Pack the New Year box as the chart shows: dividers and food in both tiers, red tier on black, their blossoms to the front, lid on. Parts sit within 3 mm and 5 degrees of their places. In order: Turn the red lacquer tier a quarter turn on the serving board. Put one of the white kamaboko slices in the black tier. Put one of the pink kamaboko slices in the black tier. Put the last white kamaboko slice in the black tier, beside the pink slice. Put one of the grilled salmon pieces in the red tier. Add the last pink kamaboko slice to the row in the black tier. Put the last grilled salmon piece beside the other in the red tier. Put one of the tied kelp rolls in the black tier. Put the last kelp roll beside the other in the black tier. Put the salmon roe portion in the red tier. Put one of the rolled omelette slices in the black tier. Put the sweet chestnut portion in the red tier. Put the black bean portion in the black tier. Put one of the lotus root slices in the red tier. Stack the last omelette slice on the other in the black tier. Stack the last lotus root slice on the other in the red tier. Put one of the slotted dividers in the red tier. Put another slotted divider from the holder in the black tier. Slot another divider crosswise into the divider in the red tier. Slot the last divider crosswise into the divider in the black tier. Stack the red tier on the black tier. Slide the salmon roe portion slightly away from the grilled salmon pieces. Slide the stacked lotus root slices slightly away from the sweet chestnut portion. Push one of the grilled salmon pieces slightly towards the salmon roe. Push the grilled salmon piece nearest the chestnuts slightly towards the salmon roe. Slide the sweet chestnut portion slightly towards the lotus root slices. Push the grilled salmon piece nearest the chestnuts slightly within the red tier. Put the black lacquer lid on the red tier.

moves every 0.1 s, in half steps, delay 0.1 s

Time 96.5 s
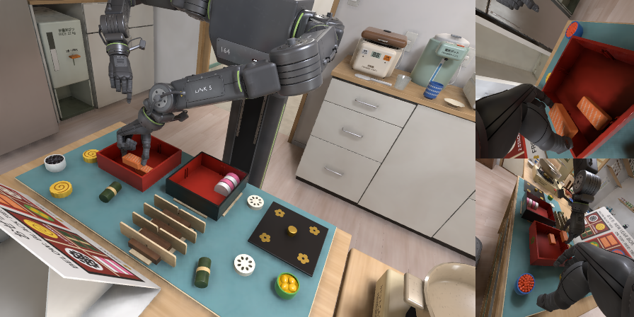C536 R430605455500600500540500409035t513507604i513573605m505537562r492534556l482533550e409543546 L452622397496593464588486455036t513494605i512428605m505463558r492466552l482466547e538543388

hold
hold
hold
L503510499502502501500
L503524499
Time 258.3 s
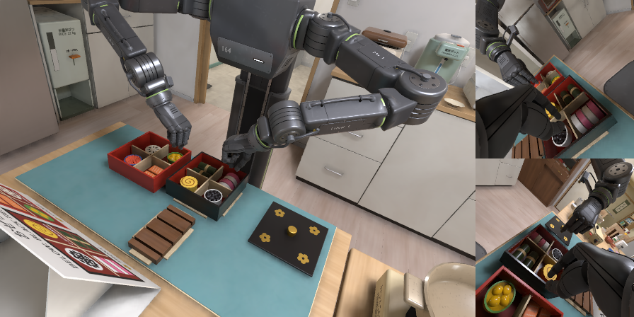C536 R475610406500600500588500452005t511527604i515552606m505537562r492534555l482533549e409539472 L513610391499600501588501452002t513472604i514450606m506463562r492466554l482467548e600549389

R360534586i499501499 L335530542498498499500r500500501l500500501
R363548585 L339546544
R381550574502498501500i499500500 L359548538
R412544558 L393540529e388528499
R445528537 L432528519e428518504
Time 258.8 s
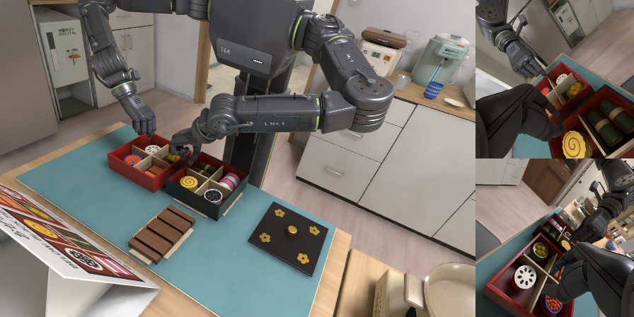C536 R448618422500600500588500453009t512524604i513555605m505537562r492534556l482533550e401544495 L481618398501600500588499453005t513473605i513448606m506463562r492466556l482468550e570555383

R474514520
hold
L499502502
Rt501501500
hold
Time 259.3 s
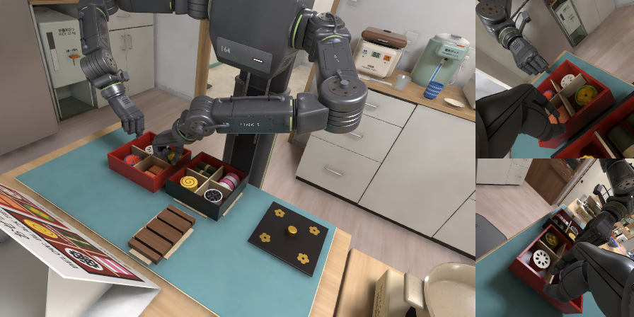C536 R443621426500600500588501453009t512524604i513554605m505537562r492534556l482533550e401545498 L475620400500600500588500453005t513473605i513448606m506463562r492466556l482468550e565556383

hold
hold
R503498499
R505498498
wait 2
R502498501
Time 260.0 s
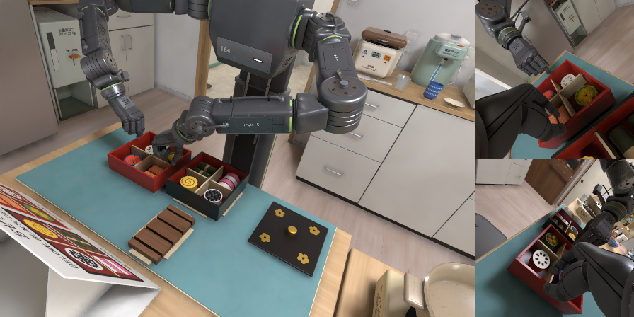C536 R443621425500600501588501453008t513525604i513554605m505537562r492534556l482533550e401545497 L475621400500600500588500453005t513473605i513448606m506463562r492466556l482468550e565556383

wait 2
R501510503 L503508499
R501520503498502499500 L504520500
R501530503 L504530500502502501500
R502532501 L503534499
R502528501500500500500 L502526501
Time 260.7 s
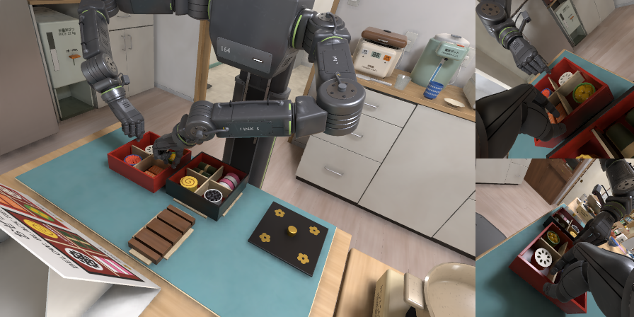C536 R443625425500600500588500452008t513525604i513554605m505537562r492534556l482533550e401547497 L475625400500600500588500453005t513473605i513448606m506463562r492466556l482468550e565558384

R502518501 L502518501
L502508501
hold
R502500501
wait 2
Rt500503500i500496500 Lt500494500i501506500
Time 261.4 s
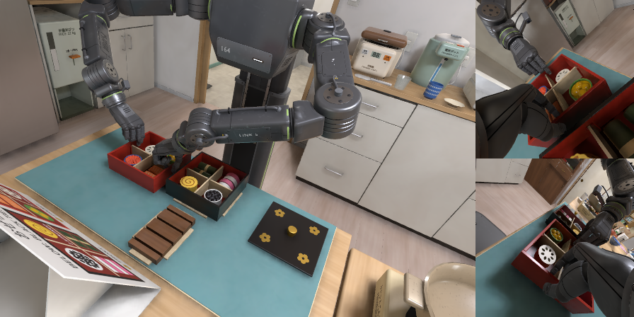C536 R443627425500600500588500452008t513525604i513554605m505537562r492534556l482533550e401548496 L475627400500600501588501452005t513473605i513448606m506463562r492466556l482468550e565560385

hold
Rt500503500i500496500 Lt500494500i501507500
Rt500503500i501496500 Lt500494499i501506499
Rt500503500i501496500 Lt500495498i500505498
Rt500503500i501496500 Lt501490496i502510496m500500498r500500498l500499498
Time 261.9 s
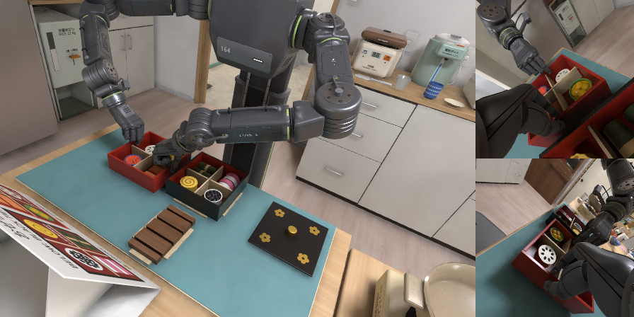C536 R443627425500600500588500452001t513529604i514549606m505537562r492534556l482533550e401548496 L475627400500600501588501452000t513468605i514454606m506463562r492466556l482468550e565560385

Rt500503500i500496500 Lt501486494i502514494m500500497l501500498
Rt500503500 Lr500500497
Rt500503501i499500500 Lm500500497l501499498
Rt500501500i501496499 Lr500500498l501500498
Rt500506498i501491497m500500499r500500499 Lm500500497r500500498
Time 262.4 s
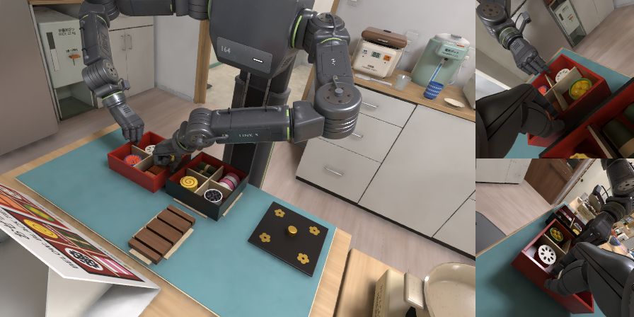C536 R443627425500600500588500452000t513532605i514547606m505537562r492534556l482533550e401548496 L475627400500600501588501452000t513467604i514455605m506463558r492466552l483467546e565560385

Rt501510495i503486494m500500497r500500497l500500498 Lr500500498l500500498
Rt501512495i503485494l501500498
Rt501513495m500500497 Lm500500498r500500498l500500498
Rm500500497r500500498l501500498
R503494504r500500498 L504496502m500500498r500499498l500499499
R503492504i498485494m500500497r500500498l500500498 L504492502
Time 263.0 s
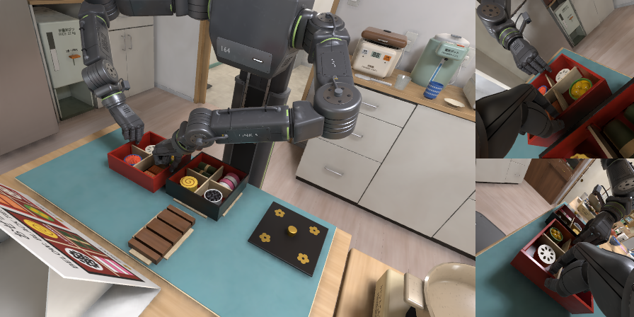C536 R443627425500600500588500452000t514533604i518545606m505537558r492534552l483533547e401548496 L475627400500600501588501452000t513467604i514455606m506463555r492466549l482467544e565560385

R502486501 L502488501m500499498l500499499
R502484501t501512495m500500497r500500498l500500498 L502484501
R502482501 L502482501r500499499l500499499
R502484501 L502484501
Rt501513495m500501498r500501498l500501499
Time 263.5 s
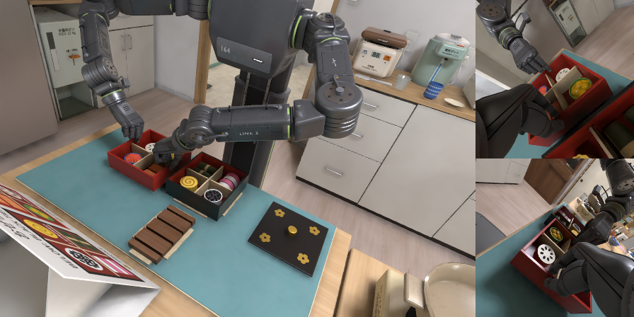C536 R443625425500600500588500452000t514532604i518545606m505537554r492534549l482533545e401547497 L475625400500600501588501452000t513467604i514455606m506462553r492465548l482465543e565559384

R501494503
hold
L504496502
Rt502513495r499501499l500501499
hold
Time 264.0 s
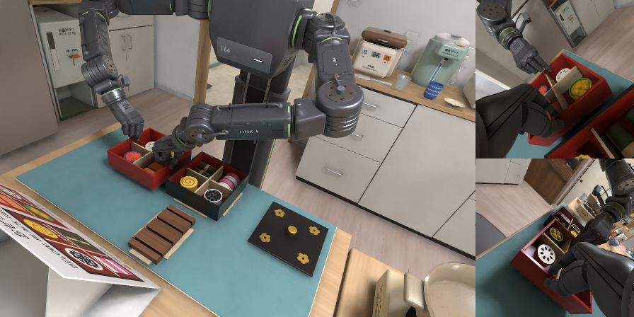C536 R443624425500600500588500452000t515532604i518545606m505538553r492535548l482534544e401547497 L475624400500600501588501452000t513467604i514454606m506462553r492465548l482465543e565559384

hold
L502496501
hold
hold
R502490501e499490497 L502490501
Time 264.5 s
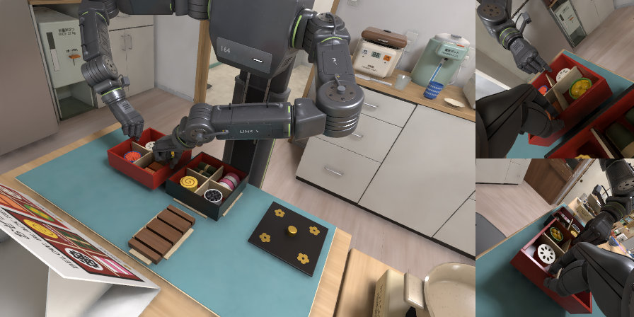C536 R443624425500600500588500452000t515532604i518545606m505538553r491535547l482535543e401547497 L475624400500600501588501452000t513467604i514454606m506462553r492465548l482465543e565559384

R502482501 L504482500
R502466501t503513495i498485493r500501500 L504466500
R503454504 L504454502
R503444504 L502444501e502466492
R501440503 L502438501
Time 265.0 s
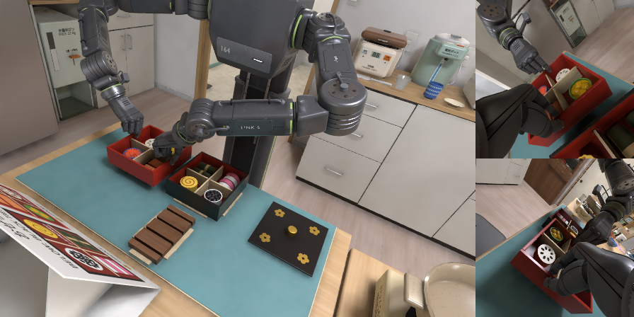C536 R443619425500600500588500452000t515532604i517545606m505538553r491536547l482535543e401544498 L475619400500600501588501452000t513467604i514454606m506462553r492465548l482465543e566555383

R502438501 L502438501
R503442499 L504440500
R511452496 L513450497
R523464494 L523464494
R541478485e503484468 L541478485
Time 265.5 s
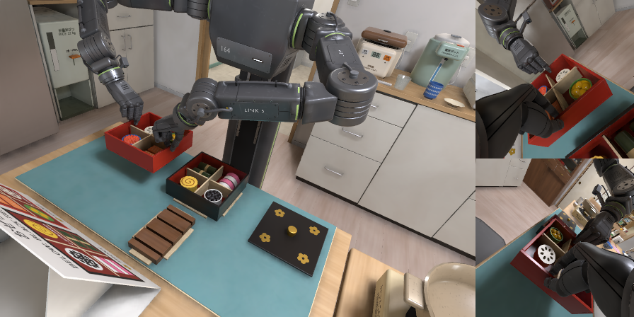C536 R444609425500600500588500452000t515532604i516545606m505538553r491536547l482535543e400540500 L475608399500600501588501452000t513467604i514454606m506462553r492465548l482465543e568549382

R560488479 L559488476t501488496i503515494r499499499
R573494472 L575494471
R582496467 L583496468e579492509
R584496467500498500500 L585498469500498500500
R586496467 L584498467
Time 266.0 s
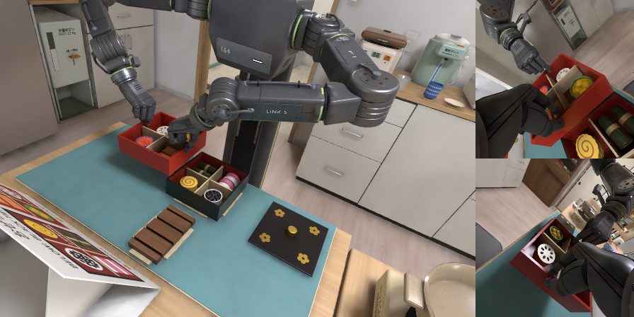C536 R456607420500600500588500452000t515532604i516545606m505538553r491536547l482535543e402538489 L488606394499600500588501453000t515467604i520454606m506462553r491464547l482465543e582548383

R583498468 L583498468
R583498468 L584496467
R584500467e534494425 L585500469t500488496i497516493
R585502469e539494423 L583502468
R583508468e543498423 L582508467
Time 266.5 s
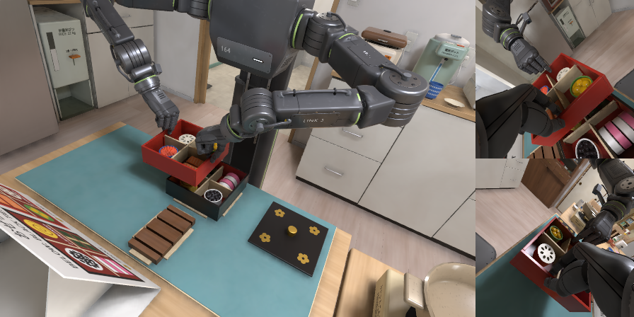C536 R473607413500600501588500453000t515532604i516545606m505538553r491536547l482535543e408536473 L505607387499600500589501454000t514467604i516454606m506462553r491464547l482465543e598548388

R577512472e542500430 L578512470t503488496i502514494e553496524
R561512477e537504445 L563512478e537496519
R546510485e527504460 L546508485e527494514
R526506493e515504479 L524504492
hold
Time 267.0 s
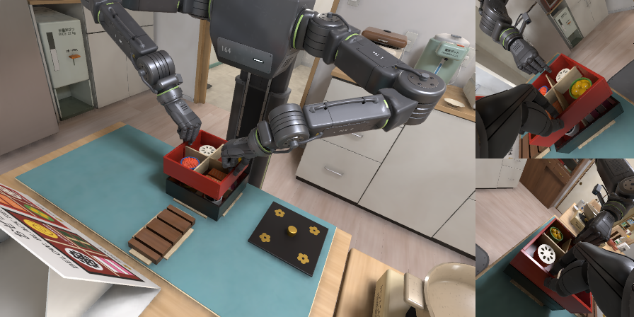C536 R486609407500600501588501453000t515532604i516545606m505538553r491536547l482535543e415536462 L518609382499600501588501453000t513467605i514454606m506462553r491464547l482465543e606547392

hold
L501496503
hold
hold
R498506504 L498506504
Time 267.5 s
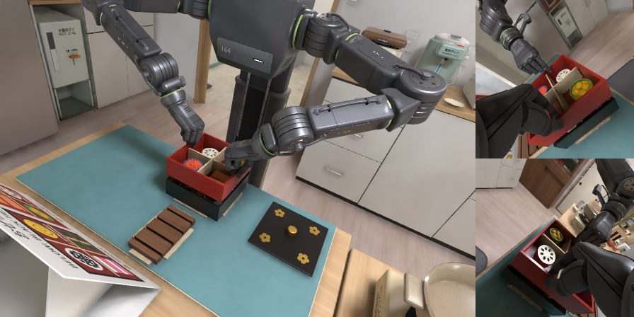C536 R487610407500600500588500453000t515532604i516545606m505538553r491536547l482535543e416536462 L519609381499600501588501453000t513467605i514454606m506462553r491464547l482465543e606547392

R497514505 L496514503
R495518504 L496518503
R498514504 L496514503
R498510504 L499510502
R500508504 L501508503
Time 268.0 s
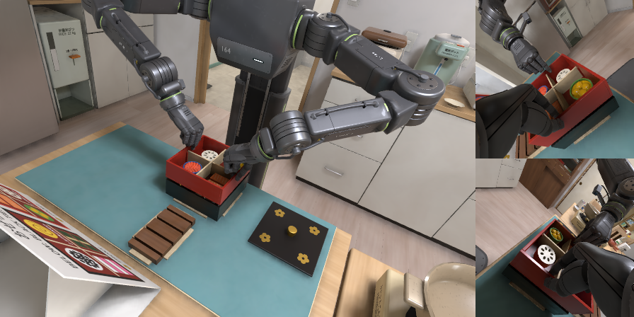C536 R487613407500600500588500453000t515532604i516545606m505538553r491536547l482535543e416538462 L518612381499600501588501453000t513467605i514454606m506462553r491464547l482465543e605549391

R500506504 L503506504
R500506504 L503504504
L501502503
hold
L501500503
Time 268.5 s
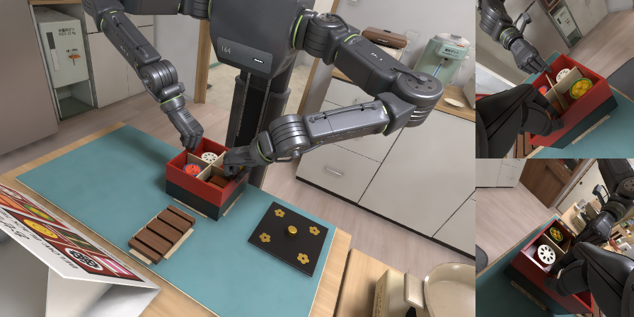C536 R487614407500600500588500453000t515532604i516545606m505538553r491536547l482535543e416539462 L519614382499600501588501453000t513467605i514454606m506462553r491464547l482465543e605549391

hold
L501498503
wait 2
R501500503t502507498i499492497 L501500503t502494498i501507497
R501498503t500501500i500499500 Lt500501500i500501500
Rt500499500i500501500 L501498503i500499500
Rt500499500i500502500 L499498502t500502500i500499500
Rt500498500i500502500 Lt500502500i500498500
Rt501497500i501503500 Lt500503500i499498500
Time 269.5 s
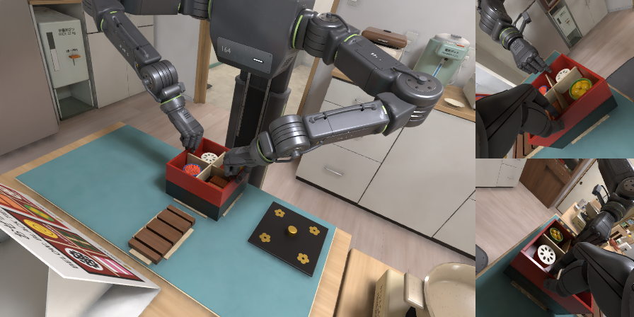C536 R487614407500600500588500453000t515530605i516547606m505538553r491536547l482535543e416539462 L519614382499600501588501453000t512469605i513452606m506462553r491464547l482465543e605549392

Rt500491500i500509500m500499504r500498502l500499503 Lt500506500i499494499m500502503r500501503l500501503
Rt499486500i499514499m500500505r500499503 Lm500501503
Rt498483500i497518499m500500506r500498506l500498505 Lt500503500i499497500m500501506r500502506l501502505
Rt498483500i497517500m500500505 Li500499500r500500503l500500503
Rt499490500i498511500m500499504r500500503l500500502 Lr500500503
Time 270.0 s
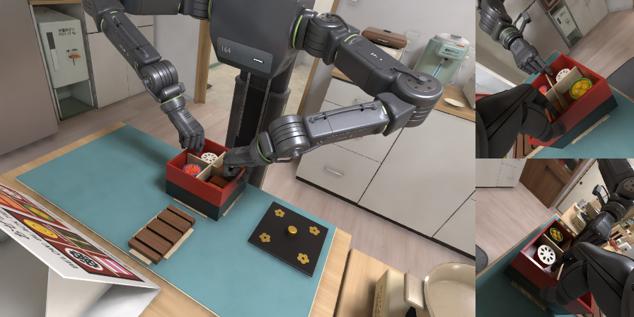C536 R487614407500600500588500453027t513512605i514566606m505537559r492534553l482533548e416539462 L519614382499600501588501453006t512474605i513446606m506464558r491466552l482467547e605549391

Rm500499503r500500502l501500501 Lm499500502l500500501
Rm500500502r500500502l501500501 Lr500500502l500500501
Rt500499500 Lm500500502
Rl500500501 Lm500500502l501500501
Rl500500501
R498496504 L501496503m500500502r500501501
R498492504 L501492503
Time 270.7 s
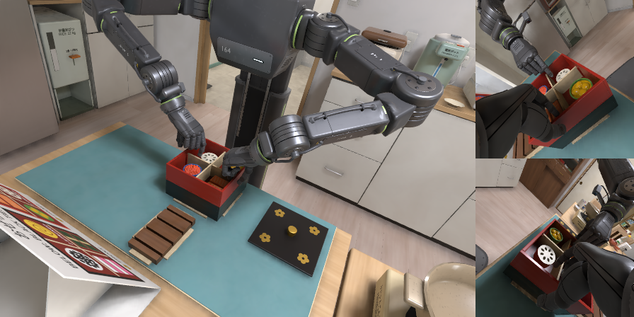C536 R487614407500600500588500453035t513507605i513571606m505537562r492534555l482533550e416539462 L519614382499600501588501453006t512474605i513447605m505464562r491465555l482466549e605549392

R500486504 L501484503l500501501
R501478503 L499476502
R501472498498506499500 L502468501
R502472492499514497500 L507464499500496500500
R505470480498532495500e505468496 L529458492500482500500
